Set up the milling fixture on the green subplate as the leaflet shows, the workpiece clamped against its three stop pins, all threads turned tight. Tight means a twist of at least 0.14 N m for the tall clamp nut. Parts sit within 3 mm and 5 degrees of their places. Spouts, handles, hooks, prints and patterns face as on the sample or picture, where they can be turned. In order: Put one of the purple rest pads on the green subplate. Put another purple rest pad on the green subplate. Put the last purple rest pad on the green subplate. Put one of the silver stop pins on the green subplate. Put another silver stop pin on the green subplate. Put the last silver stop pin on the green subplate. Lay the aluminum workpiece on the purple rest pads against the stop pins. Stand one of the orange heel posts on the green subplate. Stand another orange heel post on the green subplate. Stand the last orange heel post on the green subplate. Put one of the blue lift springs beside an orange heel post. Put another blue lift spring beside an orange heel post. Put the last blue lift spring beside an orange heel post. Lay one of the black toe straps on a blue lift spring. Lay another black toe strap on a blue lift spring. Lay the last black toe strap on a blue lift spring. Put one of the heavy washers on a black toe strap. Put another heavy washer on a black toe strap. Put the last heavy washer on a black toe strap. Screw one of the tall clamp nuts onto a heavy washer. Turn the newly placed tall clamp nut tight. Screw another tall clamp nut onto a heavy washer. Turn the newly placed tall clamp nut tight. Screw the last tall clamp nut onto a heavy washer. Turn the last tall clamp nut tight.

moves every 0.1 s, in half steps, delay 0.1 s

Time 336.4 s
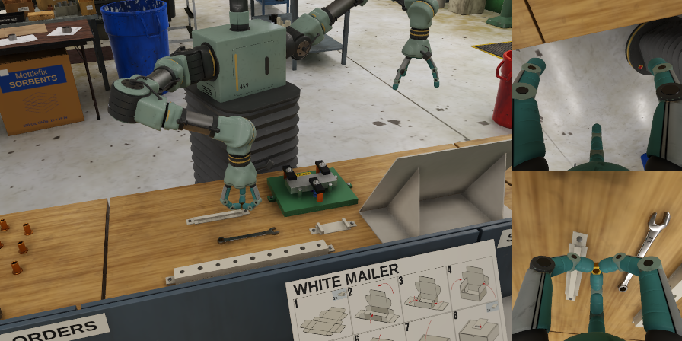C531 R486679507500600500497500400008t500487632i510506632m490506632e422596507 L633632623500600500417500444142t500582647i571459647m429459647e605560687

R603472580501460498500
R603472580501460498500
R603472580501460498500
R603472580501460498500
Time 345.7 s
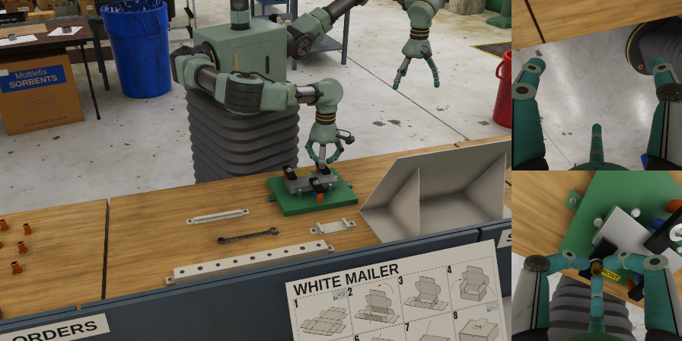C531 R549673554500600500408500460021t500481633i516509633m484509633e490598518 L633632623500600500417500444142t500582647i571459647m429459647e606559687

R499498502503366500500
R497498500503366500500
R497496500501366498500
R497496500500366500500
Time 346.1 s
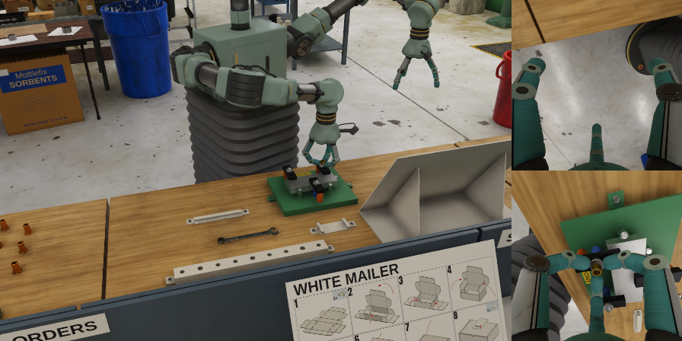C531 R549673554500600500462500407021t500481633i516509633m484509633e491594519 L633632623500600500417500444142t500582647i571459647m429459647e606559687

R497496500500364500500
R497498500500364500500
R499498502501372498500
R496498502501386498500
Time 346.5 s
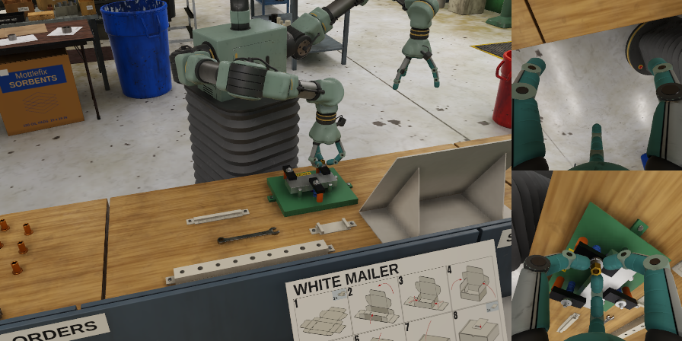C531 R549673554500600500539500408021t500481633i516509633m484509633e492589520 L633632623500600500417500444142t500582647i571459647m429459647e606559687

R497498500500414500500
R497496500500448500500
hold
hold
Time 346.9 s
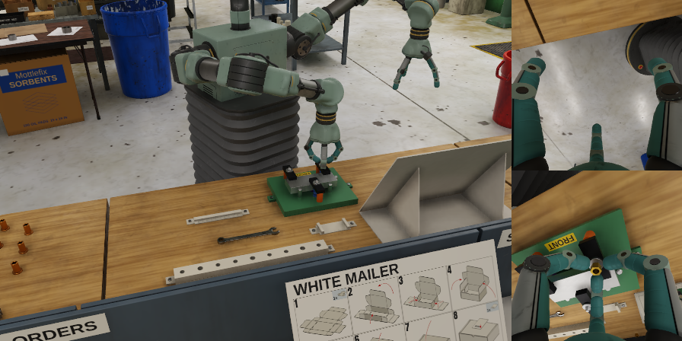C531 R549673554500600500582500442021t500481633i516509633m484509633e492587521 L633632623500600500417500444142t500582647i571459647m429459647e606559687

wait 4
R494498500
hold
hold
hold
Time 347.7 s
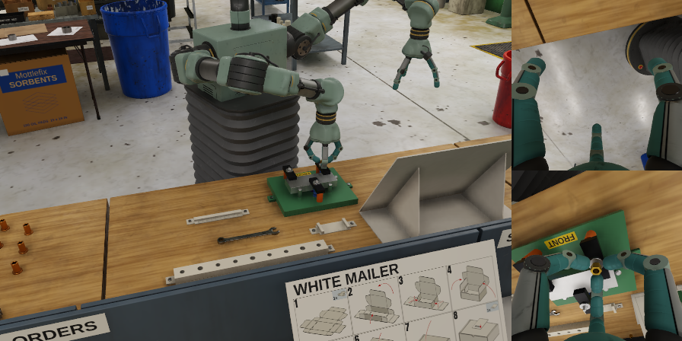C531 R549673554500600500583500444021t500481633i516509633m484509633e492587521 L633632623500600500417500444142t500582647i571459647m429459647e606559687

hold
Rt500506500i495498500m504497500
R499496502
Ri495498500m505497500
Rt500505500i495497500m505497500
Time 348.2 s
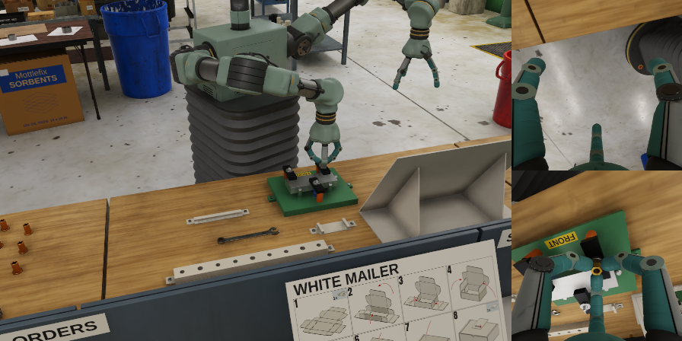C531 R549673554500600500583500444014t500485633i513508633m487508633e492587521 L633632623500600500417500444142t500582647i571459647m429459647e606559687

Rt500499500i495497500m505497500
Rt500501499i498499499m502499499
Rt500504496i495497495m505497495
Rt500507495i492496493m508496493
Rt500508495i491495493m509495493
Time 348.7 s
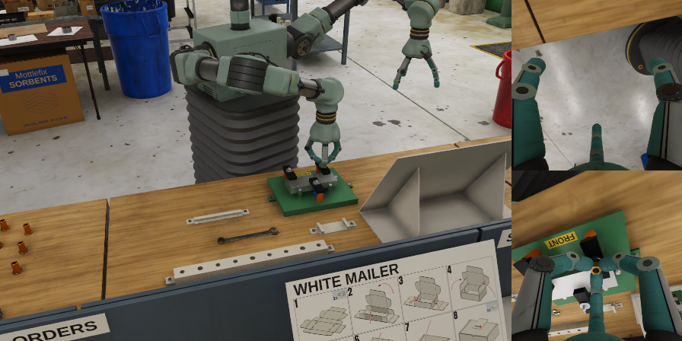C531 R549672554500600500583500444010t500486633i511506633m489506633e492587521 L633632623500600500417500444142t500582647i571459647m429459647e606559687

Rt500507496
Ri492495494
hold
R497496500500518500500
R497496500500548500500
R497496500500584500500
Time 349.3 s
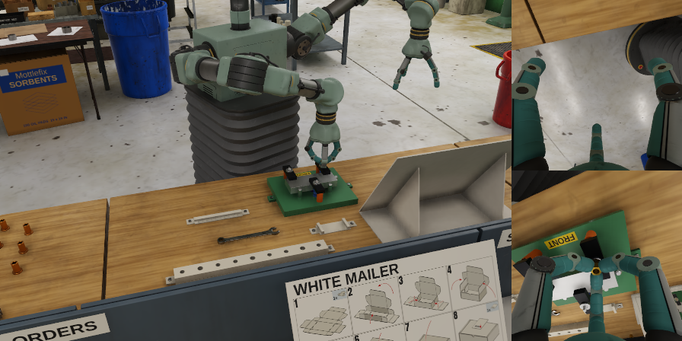C531 R549673554500600500582500443008t500487632i510506632m490506632e492587521 L633632623500600500417500444142t500582647i571459647m429459647e606559687

R497496500500612500500
R497496500498628499500
R497496500498636499500e498530493
R499496502497638500500
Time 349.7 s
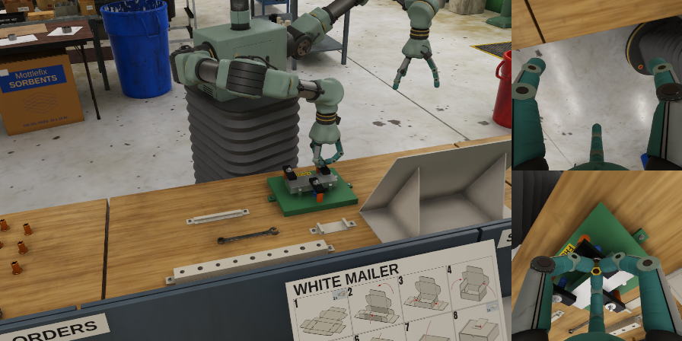C531 R549673554500600500539500408008t500487632i510505632m490506632e492589520 L633632623500600500417500444142t500582647i571459647m429459647e606559687

R499496502500640500500
R499496502500640500500
R497496500500640500500
R497496500500640500500
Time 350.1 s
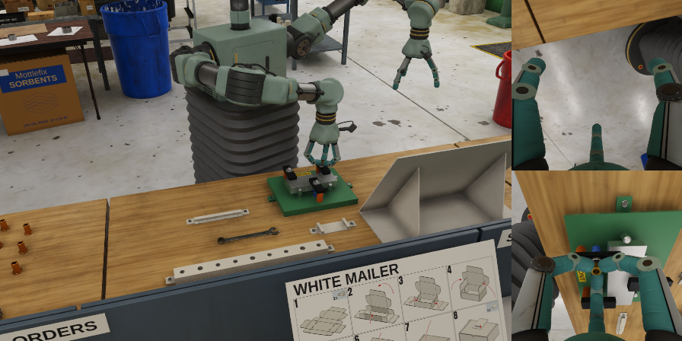C531 R549673554500600500461500408008t500488632i510506632m490506633e491594519 L633632623500600500417500444142t500582647i571459647m429459647e606559687

R499496502499640502500
R499496502497640500500
R499496502497640500500
R499496502498640499500
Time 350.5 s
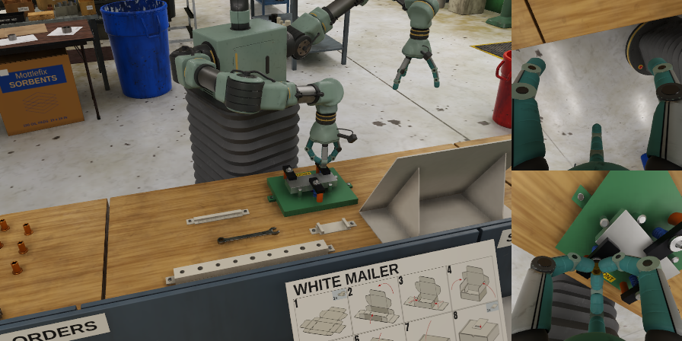C531 R549673554499600500406499465008t500488632i510506632m490506633e490598518 L633632623500600500417500444142t500582647i571459647m429459647e606559687

R497496500500640500500
R497496500500640500500e497542497 Le502500494
R497496500499640502500m508493493
R497496500499640502500
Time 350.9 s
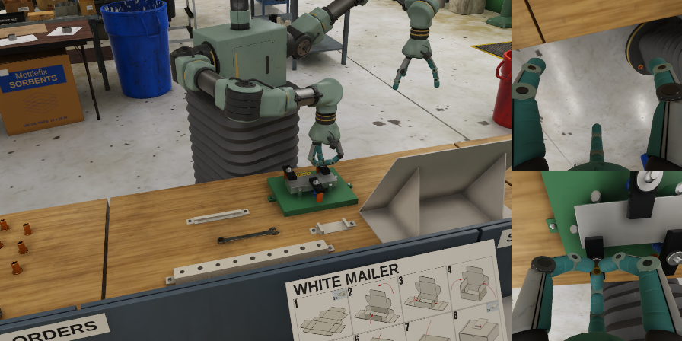C531 R549673554500600500410500544008t500488632i510506632m490506633e489604517 L633632623500600500417500444142t500582647i571459647m429459647e606559687

R497496500499640502500
R497496500498640499500
R497496500498640499500
R497496500498640499500
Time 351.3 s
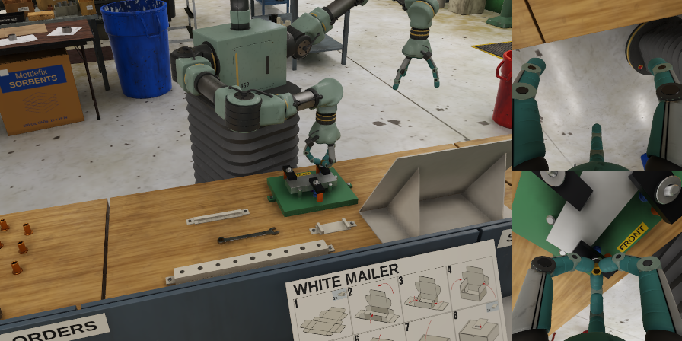C531 R549673554500600500470500595008t500488632i510506632m490506632e489611517 L633632623500600500417500444142t500582647i571459647m429459647e606559687

R497496500499640502500
R497496500499640502500e502550510
R497496500499638502500
R497496500500632500500
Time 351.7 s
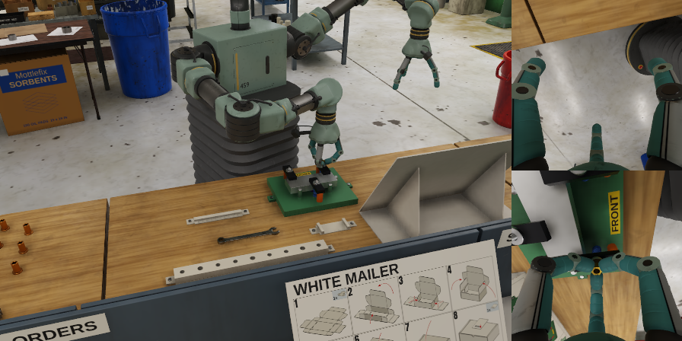C531 R549673554500600500549500587008t500488632i510506632m490506632e489618518 L633632623500600500417500444142t500582647i571459647m429459647e606559687

R497496500500618500500
R497496500500590500500
R497496500500554500500
Rt500503498i494497496m505496496
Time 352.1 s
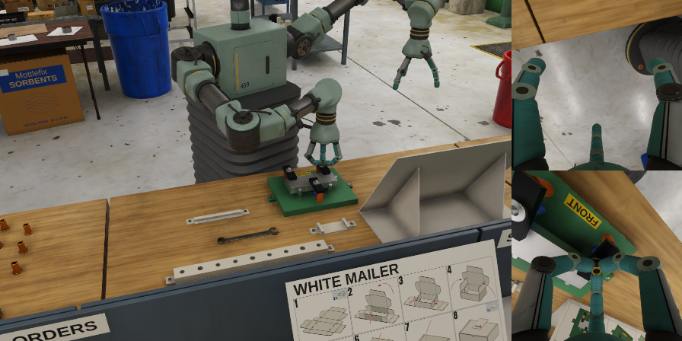C531 R549673554500600500594500535008t500488632i510506632m490506632e488625519 L633632623500600500417500444142t500582647i571459647m429459647e606559687

hold
Rt500504497i493497495
Ri494497495
Rt500503498i495498497m504497497
Rt500501499i498499499m501499499
Rt500499500i501500500m499500500
Rt500498500i502501500m498501500
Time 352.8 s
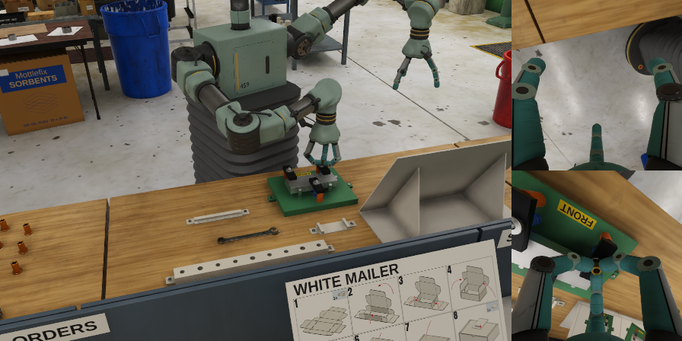C531 R549673554500600500597500525010t500487633i511506633m489506633e488626519 L633632623500600500417500444142t500582647i571459647m429459647e606559687

Rt500497500i503501500m497501500
Rt500496500i503502500m496502500
R496496502t500496500i504502500m496502500
hold
hold
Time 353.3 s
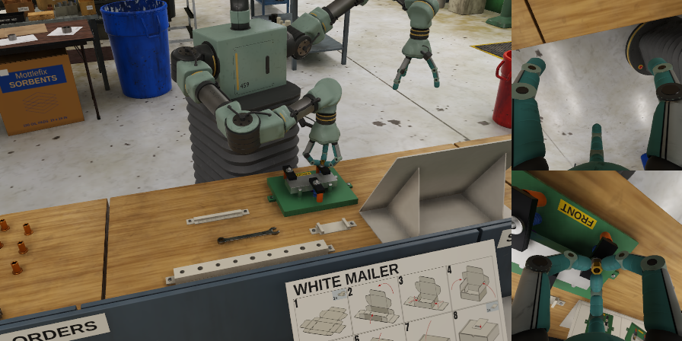C531 R549672554500600500597500525018t500482633i515508633m485508633e488626519 L633632623500600500417500444142t500582647i571459647m429459647e606559687

hold
R497498500
hold
R497498500500494500500
R497498500500470500500
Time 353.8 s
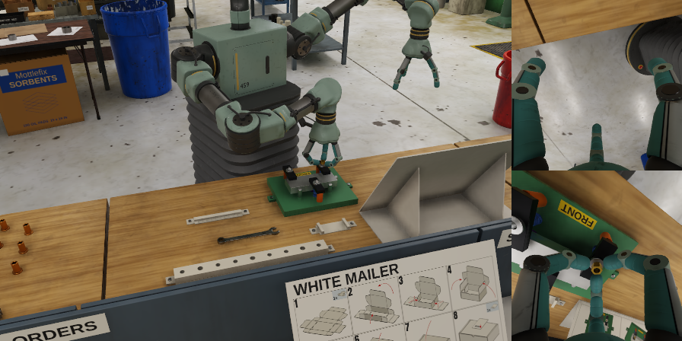C531 R549672554500600500597500526021t500481633i516509633m484509633e488625519 L633632623500600500417500444142t500582647i571459647m429459647e606559687

R497498500500438500500
R497498500500404500500
R497496500501382498500
R497496500501370498500
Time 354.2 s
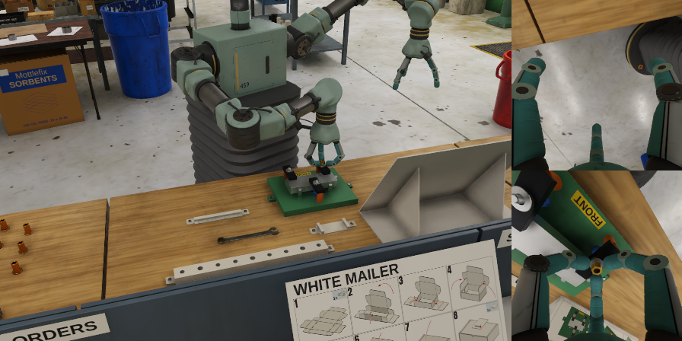C531 R549672554499600500586501552021t500481633i517509633m484509633e489623519 L633632623500600500417500444142t500582647i571459647m429459647e606559687

R497496500501368498500
R496498502501366498500
R496498502501366498500
R497496500501366498500
